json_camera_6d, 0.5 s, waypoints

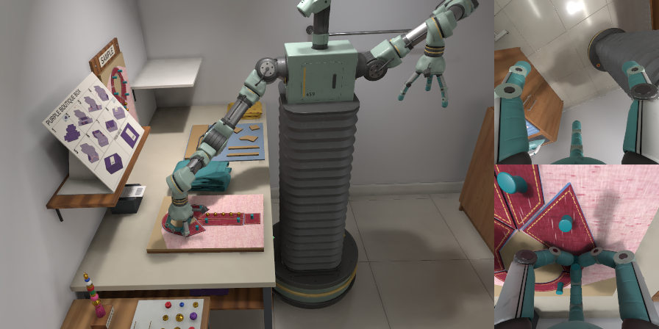R -254 264 1534, -4 84 54, -51 45 -73, 8, tips 0 -14 130, 10 5 129, -10 5 129. L 630 -244 1394, 5 84 55, -100 5 2, 142, tips 0 82 147, 71 -41 147, -71 -41 147. Base. Camera 1073, -5 -84 -55
{"right": {"position": [-0.254, 0.264, 1.534], "rotation": [0.857, 0.306, -0.414, -0.513, 0.448, -0.732], "gripper": 0.008, "thumb": [0.000, -0.014, 0.130], "index": [0.010, 0.005, 0.129], "middle": [-0.010, 0.005, 0.129]}, "left": {"position": [0.630, -0.244, 1.394], "rotation": [0.010, 0.548, -0.836, -0.999, 0.047, 0.019], "gripper": 0.142, "thumb": [0.000, 0.082, 0.147], "index": [0.071, -0.041, 0.147], "middle": [-0.071, -0.041, 0.147]}, "base": [0.000, 0.000, 0.000]}

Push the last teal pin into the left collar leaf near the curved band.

{"right": {"position": [-0.255, 0.261, 1.533], "rotation": [0.857, 0.306, -0.414, -0.514, 0.456, -0.727], "gripper": 0.012, "thumb": [0.000, -0.017, 0.130], "index": [0.012, 0.007, 0.130], "middle": [-0.013, 0.006, 0.129]}, "left": {"position": [0.626, -0.243, 1.391], "rotation": [0.010, 0.550, -0.835, -0.999, 0.048, 0.020], "gripper": 0.142, "thumb": [0.000, 0.082, 0.147], "index": [0.071, -0.041, 0.147], "middle": [-0.071, -0.041, 0.147]}, "base": [0.000, 0.000, 0.000]}
